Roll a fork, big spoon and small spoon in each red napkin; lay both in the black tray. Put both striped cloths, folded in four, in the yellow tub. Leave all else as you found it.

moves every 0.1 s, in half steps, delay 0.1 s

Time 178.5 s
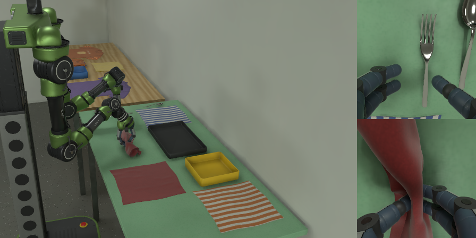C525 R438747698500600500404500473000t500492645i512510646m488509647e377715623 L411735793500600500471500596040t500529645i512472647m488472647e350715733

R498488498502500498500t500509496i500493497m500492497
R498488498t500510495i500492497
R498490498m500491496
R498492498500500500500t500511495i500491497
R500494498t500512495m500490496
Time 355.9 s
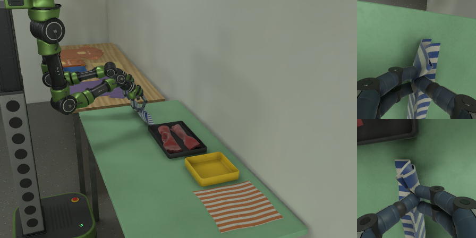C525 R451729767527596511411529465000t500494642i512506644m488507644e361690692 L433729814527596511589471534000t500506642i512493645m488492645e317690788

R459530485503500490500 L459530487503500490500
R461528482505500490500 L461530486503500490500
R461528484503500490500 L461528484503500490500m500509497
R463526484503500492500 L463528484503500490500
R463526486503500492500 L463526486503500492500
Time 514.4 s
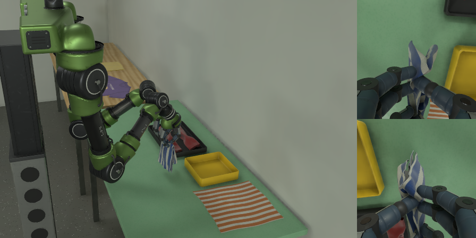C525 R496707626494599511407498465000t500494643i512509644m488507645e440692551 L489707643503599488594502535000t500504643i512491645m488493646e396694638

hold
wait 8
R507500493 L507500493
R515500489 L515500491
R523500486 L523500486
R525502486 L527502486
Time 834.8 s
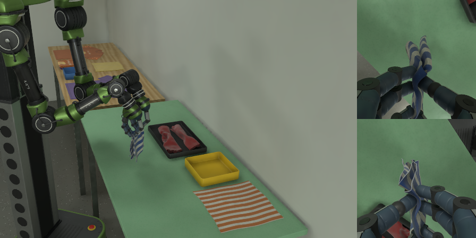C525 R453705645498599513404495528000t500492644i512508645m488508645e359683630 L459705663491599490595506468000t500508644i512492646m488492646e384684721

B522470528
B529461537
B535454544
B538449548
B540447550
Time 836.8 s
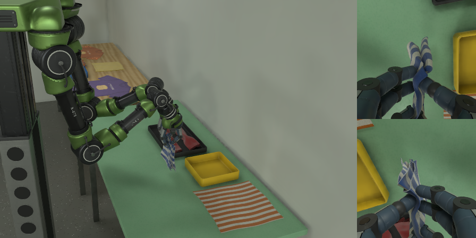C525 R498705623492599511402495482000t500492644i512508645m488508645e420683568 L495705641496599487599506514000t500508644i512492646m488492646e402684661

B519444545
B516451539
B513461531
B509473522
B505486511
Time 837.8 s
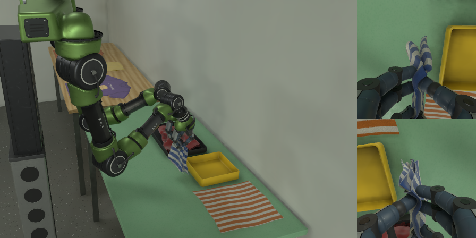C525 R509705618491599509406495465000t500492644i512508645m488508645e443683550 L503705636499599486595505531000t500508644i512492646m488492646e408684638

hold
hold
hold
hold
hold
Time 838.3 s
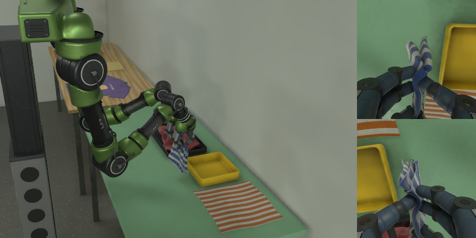C525 R510705617491599509406495465000t500492644i512508645m488508645e443683550 L504705634498599487595506531000t500508644i512492646m488492646e409684637

hold
R500506498e502506502 L500506498e502506500
R500520498e502520502 L500520498e502520500
R498534498e502536502 L498534498e502536500
R498542500e502544502 L498540500e502544500
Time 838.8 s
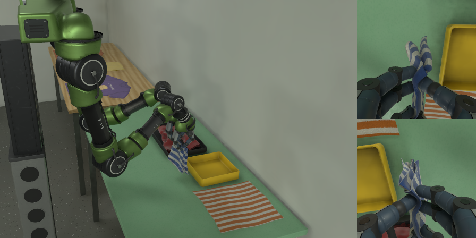C525 R510706617491599509406495465000t500492644i512508645m488508645e443684550 L504706635499599487595506531000t500508644i512492646m488492646e409684638

R498534500e502538502 L498534500e502538500
hold
hold
hold
hold
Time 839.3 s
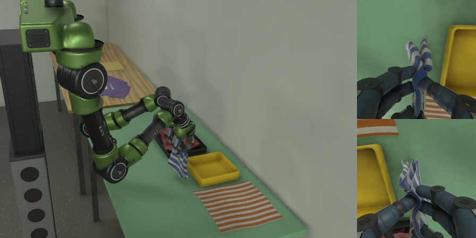C525 R510712617491599509406495465000t500492644i512508645m488508645e443690550 L504712635499599487595506531000t500508644i512492646m488492646e409691638

hold
hold
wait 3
R500500500
R506506503 L506506503
R517512509 L517512509
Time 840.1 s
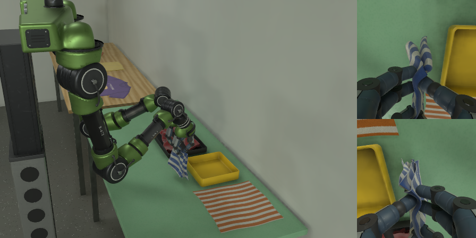C525 R510712617491599509406495465000t500492644i512508645m488508645e443690550 L504712635499599487595506531000t500508644i512492646m488492646e409691638

R525518512 L525520514500498500500
R531520515 L531522515
R534524517 L534524517
R536526519 L536524517
R540526521 L540526519
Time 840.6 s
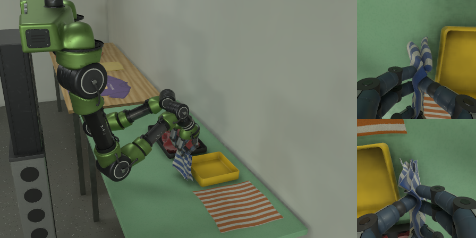C525 R516716620491599509406494465000t500492644i512508645m488508645e445689552 L509716637498599487595506532000t500508644i512492646m488492646e412690638

R544528520 L544528520
R550528522 L550530522
R556530523500500502500 L554530523
R560530523 L558530525500500500500
R562532523500500502500 L562532525500500502500t500492497i500507497m500507497
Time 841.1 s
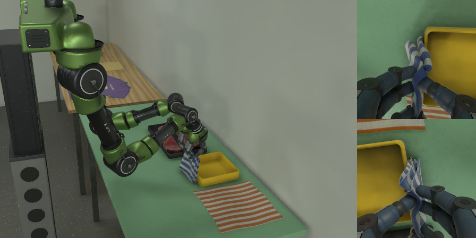C525 R525722624490599509407494465000t500492644i512508645m488508645e451687556 L519722642498599486595506532000t500508644i512492646m488493646e419688639

R564534524t500509496i500493497m500493497 L564534524t500493497i500506497
R564536524500500502500t500511495i500491496m500491496 L564536524500498502500t500491496i500508497m500508497
R562538525t500513493i500489495m500490495 L562538525t500489495i500509496m500510496
R562540523500500502500t500515492i500487494m500488494 L562538525498500500500t500486493i500511495m500512494
R558540523t500517491i500486494m500486494 L558540523498500502500t500484492i500513494m500514494
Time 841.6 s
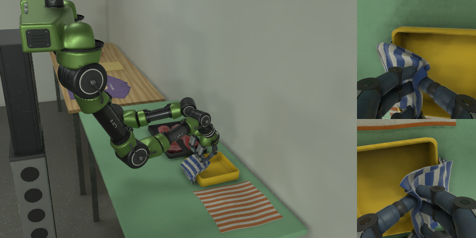C525 R539729629488599509407492465000t500493643i512507645m488508645e461682563 L532729646496599486594508532000t500508644i512492646m488493646e430683641

R556540521500500500500t500518490i500485493m500486493 L556540523t500482490i500515493m500515492
R552538519498500502500 L552538521500500502500m500516492
R548538518 L548538520t500482490
R544536516 L542536516500500500500
R537534515 L537534515
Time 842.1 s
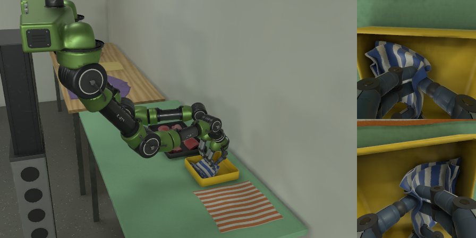C525 R550737633486599508407489465000t500493643i512507645m488507645e472674569 L543737651494599485594510532000t500507643i512493645m488493646e442676643

R533532513 L533532513
R529530511 L529530511
R527530510 L525530510500500500500
R523528508 L523528508
R514518505t500516492i500487494m500488494 L515518507t500487494i500511495m500512495
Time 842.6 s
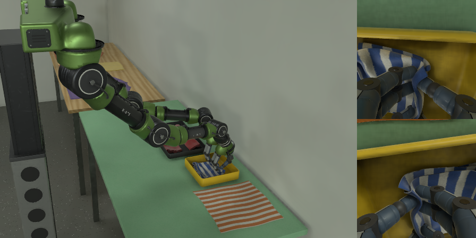C525 R557744636486599508407489465000t500493643i512507645m488507645e480665575 L550744653494599485594511532000t500507643i512493645m488493646e452669645

Rt500513493i500489495m500489495 Lt500489495i500509496m500510496
R500502498t500508497i500494498m500494498 Lt500493498i500506498m500506498
Rt500506497i500495498m500495498 Lt500493497
Lm500507497
Rt500507497
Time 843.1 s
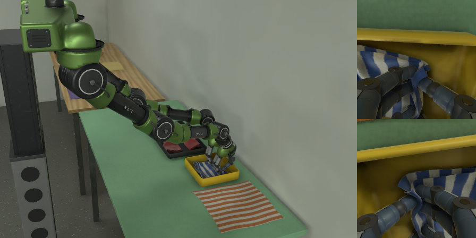C525 R558746637486599508407490465000t500492644i512507646m488508645e484661577 L552746654494599485594511532000t500508644i512492646m488492646e455665646

R498498498t500506498i500495498m500496498 L498500498t500494497m500506497
R500498498t500501500i500499500m500499500 L500500500t500499499i500502499m500502499
R500498500t500492502i500508501m500507501 L502498500t500508501i500493500m500493500
R502496500t500490502i500509501m500509501 L502496500t500510502i500491501m500490501
R502494500t500489501i500510501m500510501 L504496502t500511502i500490501m500490501
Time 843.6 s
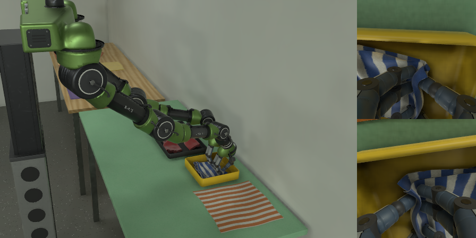C525 R559747637486599508407490465005t500488645i512511646m488511646e484660577 L552746654494599485594511532005t500512644i512489646m488490646e456665646

R504492500t500490500i500509500m500509500 L504494502t500509501i500490501m500490501
R502492500t500494500m500506500 L502494502m500494500
L500492500i500496500
R498494498
hold
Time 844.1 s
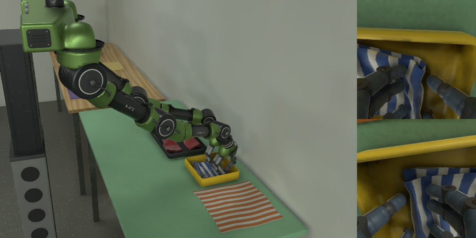C525 R560746637486599508407490465027t500477645i512521646m488521646e486658578 L553746654494599485594511532027t500522646i512478647m488479647e457663646

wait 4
R494496497 L496496500
R494494497
L494496499
hold
hold
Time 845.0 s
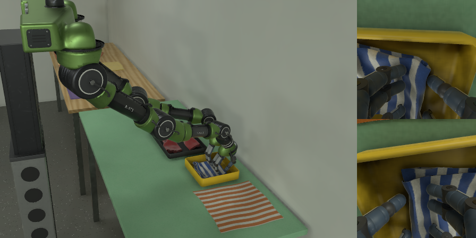C525 R559746637486599508407490465027t500477645i512522646m488521646e485659577 L553745655494599485594511532027t500523646i512478647m488478647e457664646

hold
hold
R500488498502500496500 L500488500502500496500
R500478500503500492500 L502478502503500490500
R500466498505500488500 L500466502505500488500
R498456498505500488500 L498458500505500486500
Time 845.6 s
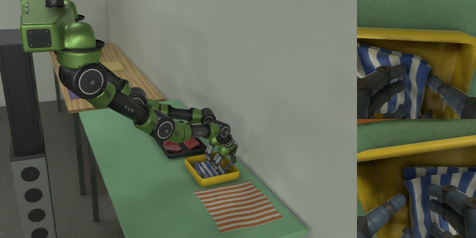C525 R560744637488599508407491465027t500477645i512522646m488521646e484661577 L553744655496599486594509532027t500523646i512478647m488478647e455665646

R498450498505500490500 L498452500505500488500
R498450498503500492500 L498450500
R498456498 L498456500502500496500
R498462498 L498462498502500498500
R498474500 L498476498
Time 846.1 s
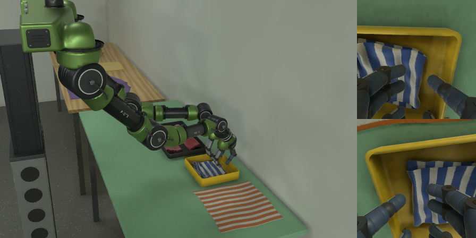C525 R560736637495599511406499465027t500477645i512522646m488521646e478668573 L554736655503599488595501532027t500523646i512478647m488478647e449671645

L498484498
hold
hold
hold
hold
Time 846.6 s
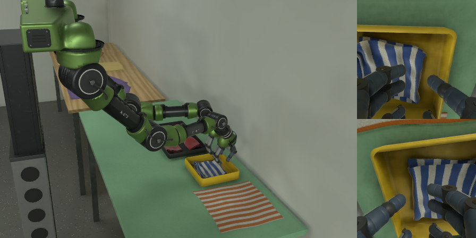C525 R560733637495599511406499465027t500477645i512522646m488521646e477669572 L554733655503599489595500532027t500523646i512478647m488478647e449671645

hold
hold
R500498500 L498500500
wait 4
R505496486500500498500t500499500i500501500m500501500 L500496498t500501500m500499500
R511494471498500498500t500498500i500502500m500502500 L500494498502498500500t500502500i500498500m500498500
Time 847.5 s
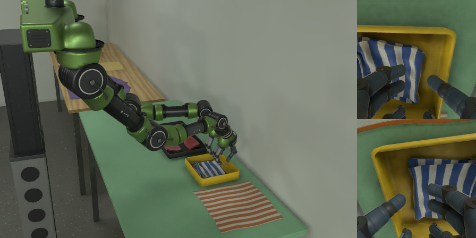C525 R560733637495599511406499465027t500477645i512522646m488521646e478668573 L554733655503599489595500532028t500523646i512478647m488478647e449671645

R518492454496500498500 L502492498504498502500
R523492444494500499500t500498500i500502500m500503500 L500490496506496503500t500502500i500498500m500498500
R526492433492500499500i500502500m500502500 L502490496506496503500m500498500
R530490427492502497500t500498500i500503500m500503500 L502488496508496503500t500502500i500498500m500497500
R533488423492502497500t500498500i500502500 L502488498509498505500m500498500
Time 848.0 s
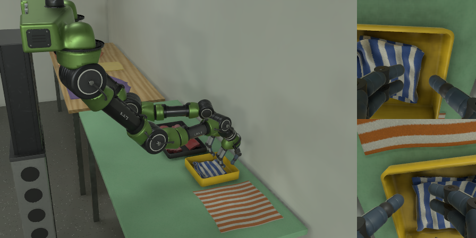C525 R565732628496600508406499465033t500475646i512524646m488525646e478670569 L554732655502600492594501534033t500526646i512476647m488476647e450670644

R533488423492502497500t500498500i500502500m500502500 L502486498509498505500t500502500i500497500m500498500
R531488425492502499500t500498500 L502488498507498505500
R528490431492500499500t500498500i500502500m500502500 L502490498506496503500t500502500m500498500
R523490442492500499500m500501500 L500492498506496503500
R520492450494500499500 L500492498
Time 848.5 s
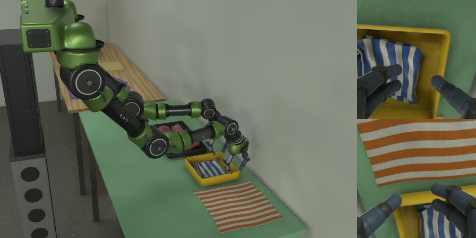C525 R571730613497600502406498466039t500471646i512527646m488527647e480671564 L555730655499600497593502536038t500528646i512473647m488473647e452668643

R513494467
hold
L498496500
hold
hold
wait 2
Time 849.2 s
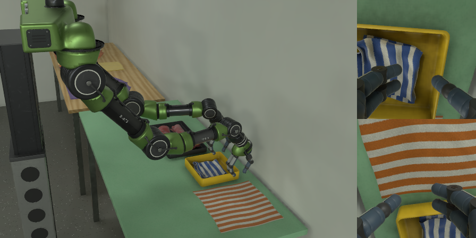C525 R574729608498600500406498466039t500471646i512528647m488528647e481671562 L555729654498600498593502536039t500529646i512473647m488472647e453668642

B499497500
B496487499
B493474499
R497498492500500500500 B489460499
R499498486 B486450498
B483443498
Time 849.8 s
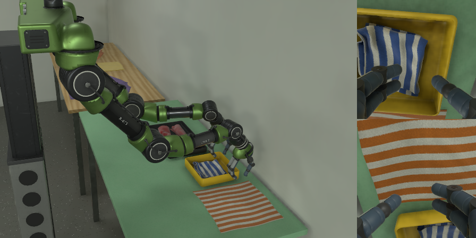C525 R574729599498600499406498466039t500471646i512528647m488528647e481671552 L556729646499600498593502536039t500529646i512473647m488472647e454668632

B483440498
B483440498
B485445498
B487454498
L496500504500500500500 B490466498
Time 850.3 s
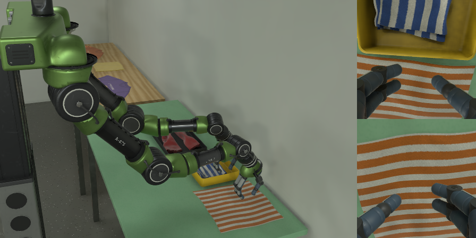C525 R577729565498600500406498467039t500471646i512528647m488528647e484671521 L559729612498600499593502535039t500529646i512473647m488472647e457668601

L497500506 B494479499
hold
hold
hold
hold
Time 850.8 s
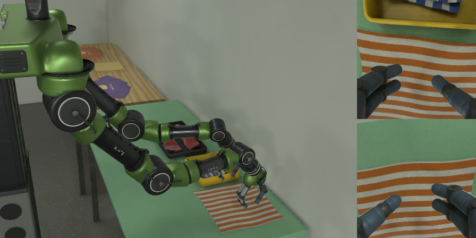C525 R577729555498600500406498467039t500471646i512528647m488528647e484671510 L560729601498600499594502535039t500529646i512473647m488472647e458668591

hold
hold
hold
hold
hold
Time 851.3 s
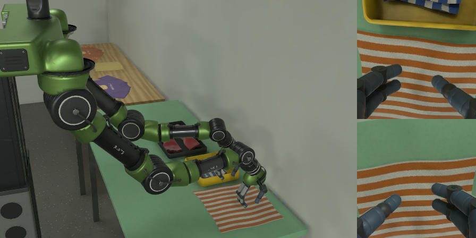C525 R577729554498600500406498467039t500471646i512528647m488528647e484671510 L560729601498600499594502535039t500529646i512473647m488472647e458668591

R498512502 L498512504
R498528502 L500528504500502500500
R500546500 L500546504
R502558502500500498500 L502558504502504498500
R502564504 L503566506
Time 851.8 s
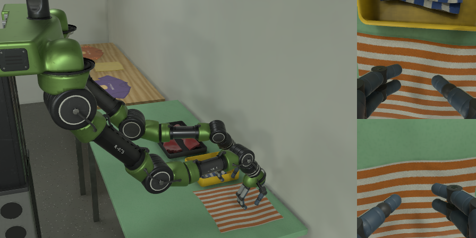C525 R578733555498600500406498467039t500471646i512528647m488528647e485670510 L560733602498600499594502535039t500529646i512473647m488472647e459667591

R502566504 L505568506502504498500
R502560504 L503562508
R500552502500500498500 L501552506
R500534500 L498532502500502498500
R498516500
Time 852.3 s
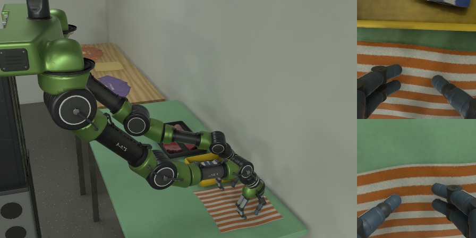C525 R579746556498600499406498467040t500471646i512528647m488528647e488667512 L562746603499600500595501533039t500529646i512473647m488472647e463662592

hold
hold
L496498500
L496498500
hold
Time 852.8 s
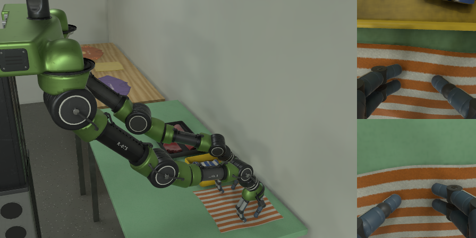C525 R579748556499600499406499467040t500471646i512528647m488528647e488667513 L562748603499600500595501532039t500529646i512473647m488472647e464661592

hold
hold
hold
R496496498 L494496501
hold
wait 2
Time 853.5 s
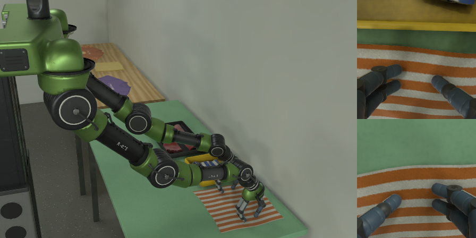C525 R579748556499600499406499467040t500471646i512528647m488528647e488667513 L562748603499600500595501532039t500529646i512473647m488472647e464661592

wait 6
R496500498 L496500498
R496504498 L496502498
R496506498 L496504498
R498508500 L494504501
R498508500 L494504501
R498508500
